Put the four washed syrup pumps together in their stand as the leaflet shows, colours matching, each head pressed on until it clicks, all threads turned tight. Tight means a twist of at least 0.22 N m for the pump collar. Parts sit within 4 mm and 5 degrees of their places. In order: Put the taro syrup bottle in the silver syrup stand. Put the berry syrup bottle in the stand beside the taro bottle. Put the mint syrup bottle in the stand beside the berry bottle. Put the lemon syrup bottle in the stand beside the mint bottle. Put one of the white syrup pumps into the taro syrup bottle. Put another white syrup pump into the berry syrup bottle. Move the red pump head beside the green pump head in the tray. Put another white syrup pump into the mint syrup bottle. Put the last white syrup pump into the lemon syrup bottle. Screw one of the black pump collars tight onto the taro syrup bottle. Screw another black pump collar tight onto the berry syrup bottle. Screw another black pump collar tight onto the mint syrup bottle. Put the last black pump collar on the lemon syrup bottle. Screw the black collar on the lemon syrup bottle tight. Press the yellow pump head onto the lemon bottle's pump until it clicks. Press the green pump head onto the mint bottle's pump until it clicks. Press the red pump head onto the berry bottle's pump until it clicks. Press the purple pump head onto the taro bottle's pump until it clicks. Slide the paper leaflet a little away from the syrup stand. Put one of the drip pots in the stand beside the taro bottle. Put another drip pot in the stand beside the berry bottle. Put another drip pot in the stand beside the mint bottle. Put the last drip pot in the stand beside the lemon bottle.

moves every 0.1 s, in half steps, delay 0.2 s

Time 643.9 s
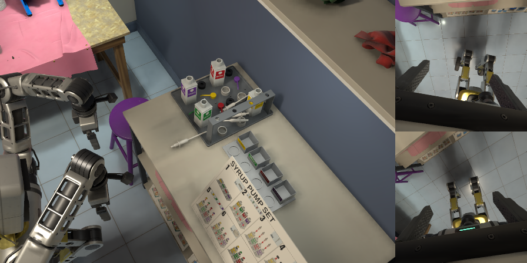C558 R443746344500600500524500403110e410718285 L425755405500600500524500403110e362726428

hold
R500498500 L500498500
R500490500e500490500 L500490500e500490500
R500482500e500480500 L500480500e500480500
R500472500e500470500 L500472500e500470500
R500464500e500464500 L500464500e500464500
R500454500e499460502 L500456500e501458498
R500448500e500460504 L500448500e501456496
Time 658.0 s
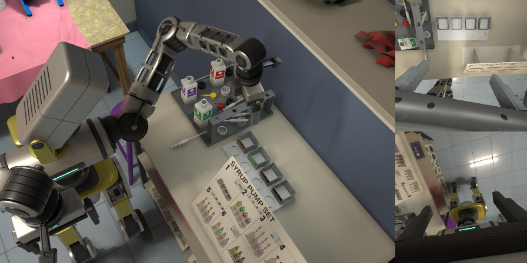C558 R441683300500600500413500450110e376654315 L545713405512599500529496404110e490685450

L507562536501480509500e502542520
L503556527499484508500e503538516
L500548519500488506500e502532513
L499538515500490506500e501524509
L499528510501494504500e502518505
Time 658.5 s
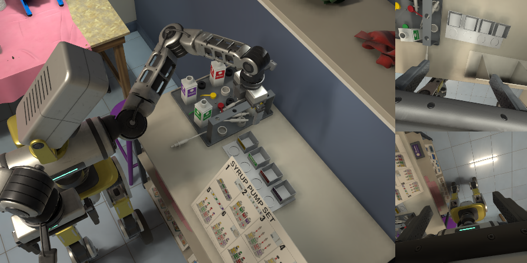C558 R441682300500600500413500450110e376654315 L547730415503600500547498412110e491697456

L500516506501496503500e501510503
L499508502e502504501
L500502500
hold
hold
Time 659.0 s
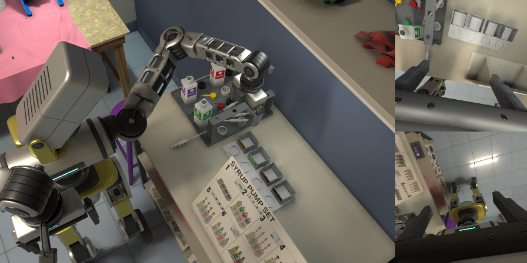C558 R441682300500600500413500450110e376654315 L547736417500600500551500414110e491702457

B500500502
B500500513
B500500530
L501500504 B500500544
R501500503 B500500547
L499500502 B500500537
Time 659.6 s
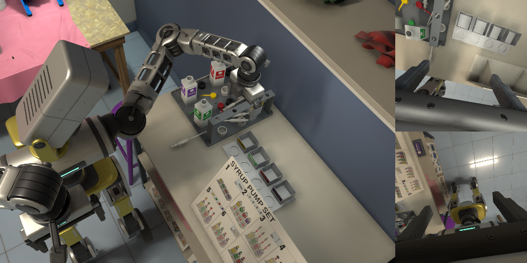C558 R446683302500600500416500445110e378654314 L544736425500600501556500417110e488702461

B500500518
R499500497 L500500496
hold
L501500498
hold
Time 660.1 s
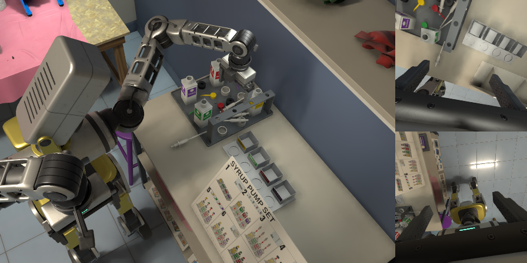C558 R452683306500600500421500438110e385654312 L540736437500600500563500422110e478702469

hold
hold
L493510514498502504500e486492502
L486522531496504507500e470486505
L476532551493504510500e463498510
L470542568492506512500e461512514
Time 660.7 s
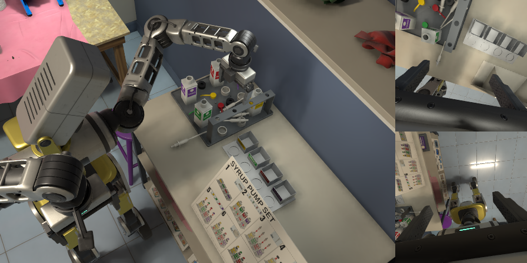C558 R452683306500600500421500438110e385654312 L539737439498600500562501422110e478701469

L464552583490508515500
L459558592488510519500
L455560596489510521500
L454562598490510520500
L454562598488510519500e495500502
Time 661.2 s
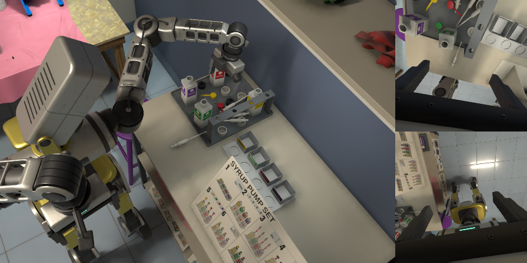C558 R452682306500600500421500438110e385654312 L530750459484598491556501417110e468704473

L457562597488510519500e509486496
L455560596490510520500e523490494
L456560594490512520500e537504494
L459558584491510518500e539524498
L463554571493508514500e538534500
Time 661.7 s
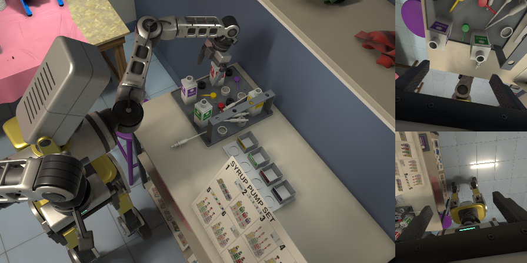C558 R452683306500600500421500438110e385654312 L517767485466592482548501413110e468705473

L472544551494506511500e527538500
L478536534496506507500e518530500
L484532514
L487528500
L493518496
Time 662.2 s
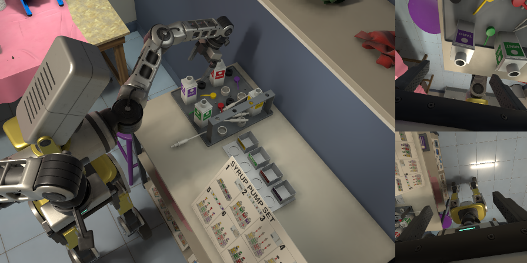C558 R452682306500600500421500438110e385654312 L509779500455587478543500410110e476713473

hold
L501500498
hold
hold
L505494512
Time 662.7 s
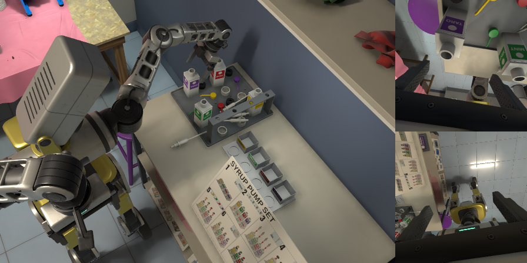C558 R452683306500600500421500438110e385654312 L508782500455587479543500410110e475714473

L511488526
L516486538
L518486543
L514492539
L507498526
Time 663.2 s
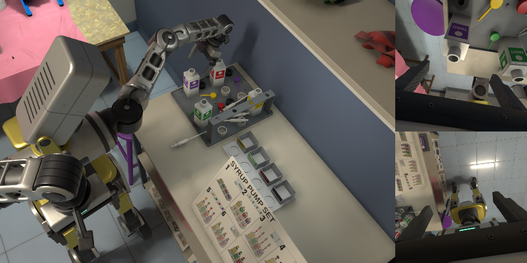C558 R452682306500600500421500438110e385654312 L510780506455587478543500410110e480716472

L498508512
L492516503
L492514498
hold
hold
